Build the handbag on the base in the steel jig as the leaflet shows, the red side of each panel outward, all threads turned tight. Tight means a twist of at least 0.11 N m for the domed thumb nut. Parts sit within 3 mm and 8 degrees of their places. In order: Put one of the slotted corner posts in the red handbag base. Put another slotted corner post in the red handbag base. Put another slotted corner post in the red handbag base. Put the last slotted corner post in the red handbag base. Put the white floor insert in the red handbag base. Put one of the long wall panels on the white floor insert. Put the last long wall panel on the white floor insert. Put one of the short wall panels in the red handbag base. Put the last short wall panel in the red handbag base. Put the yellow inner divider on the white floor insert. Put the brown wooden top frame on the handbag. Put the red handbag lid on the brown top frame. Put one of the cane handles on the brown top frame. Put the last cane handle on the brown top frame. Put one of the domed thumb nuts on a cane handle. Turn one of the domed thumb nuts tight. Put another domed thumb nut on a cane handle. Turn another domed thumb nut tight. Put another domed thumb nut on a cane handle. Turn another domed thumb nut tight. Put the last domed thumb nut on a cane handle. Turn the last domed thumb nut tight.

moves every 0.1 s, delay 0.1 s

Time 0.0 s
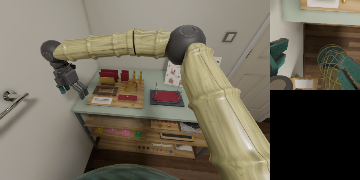C542 R422605356500600500595500468112e540535337 E519542

hold
R500497500
R500490500e500491500
R500482500e500482500
R500476500e500477500
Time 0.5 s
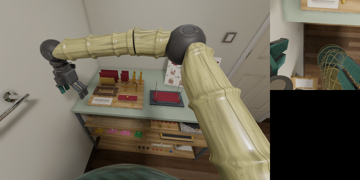C542 R422604356500600500595500468112e540536337 E519542

R500475499e500477499
R500478500e500479500
R500480500e500480500
R500484500e500482501
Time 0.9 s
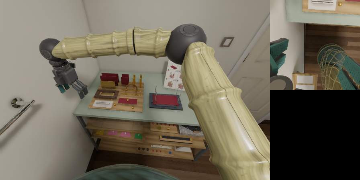C542 R422603356500600500595500468112e540535337 E519542

R500491500e500488501
hold
hold
hold
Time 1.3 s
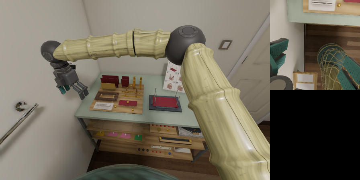C542 R422605356500600500595500468112e540535337 E519542

hold
R511499498
R524500496
R539500495
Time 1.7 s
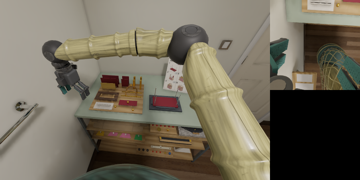C542 R426605356500600500595500468112e542535337 E519542

R549499494
R553499493
R554500493
R554500493
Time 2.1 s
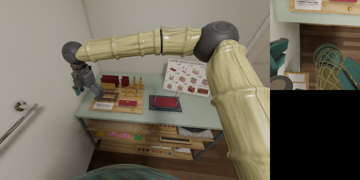C542 R446605353499600501595501468112e562533337 E519542

R554499493
R555499493
R555499493
R554500493
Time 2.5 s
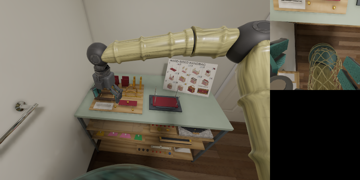C542 R470605350499600501595501468112e586532333 E519542

R554500492
R554500492
R554500493
R554500493
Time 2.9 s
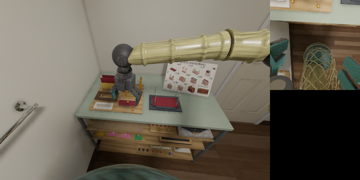C542 R494605347499600501595501468112e609532325 E519542

R551500493
R540499495
R527499497
R513500499
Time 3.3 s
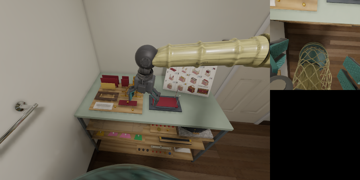C542 R514605345499600501595501468112e628534314 E519542

hold
hold
hold
B501500501
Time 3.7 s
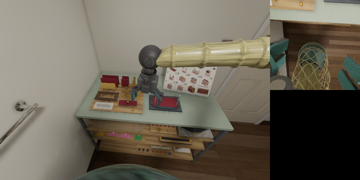C542 R516605344500600500595500468112e631534312 E519542

B506500509
B515500523
B525501538
R499502504 B534502551
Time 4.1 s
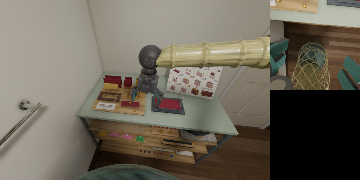C542 R516605345500600501595501468112e632534310 E519542

R498501502 B540502560
B544503565
B545503568
B543503563
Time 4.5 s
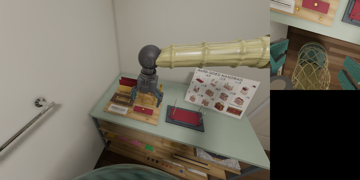C542 R515605344500600500595500468112e632534307 E519542

R499500500 B539502557
B532501546
B523501533
B512500519
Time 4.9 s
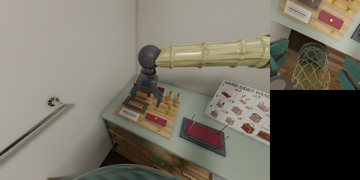C542 R515605344500600500595500468112e631534309 E519542

R501499498
hold
hold
hold
